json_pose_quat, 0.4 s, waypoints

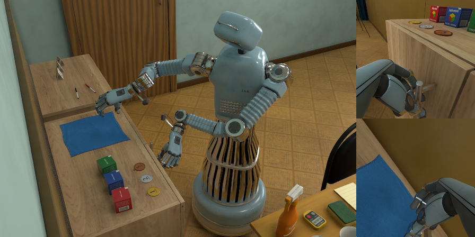R 340 -576 892, -22 -27 -94, 61 -79 9, 59, tips 16 51 128, 25 127 127, 6 127 127, -11 128 122, -27 131 106. L 407 -296 706, 19 -63 -76, -89 -43 14, 14, tips 16 -69 128, 25 -96 128, 6 -103 128, -11 -97 122, -28 -98 106. Camera 1497 187 1787, -77 -27 -57, -33 95 -1
{"right": {"position": [0.340, -0.576, 0.892], "rotation": [0.096, 0.933, 0.312, -0.150], "gripper": 0.059, "thumb": [0.016, 0.051, 0.128], "index": [0.025, 0.127, 0.127], "middle": [0.006, 0.127, 0.127], "ring": [-0.011, 0.128, 0.122], "little": [-0.027, 0.131, 0.106]}, "left": {"position": [0.407, -0.296, 0.706], "rotation": [0.238, 0.806, -0.477, 0.257], "gripper": 0.014, "thumb": [0.016, -0.069, 0.128], "index": [0.025, -0.096, 0.128], "middle": [0.006, -0.103, 0.128], "ring": [-0.011, -0.097, 0.122], "little": [-0.028, -0.098, 0.106]}}

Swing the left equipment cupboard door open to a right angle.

{"right": {"position": [0.339, -0.576, 0.892]}, "left": {"position": [0.385, -0.261, 0.706], "rotation": [0.252, 0.776, -0.524, 0.242], "gripper": 0.000, "thumb": [0.018, -0.097, 0.116], "index": [0.023, -0.083, 0.122], "middle": [0.006, -0.095, 0.125], "ring": [-0.011, -0.095, 0.122]}}
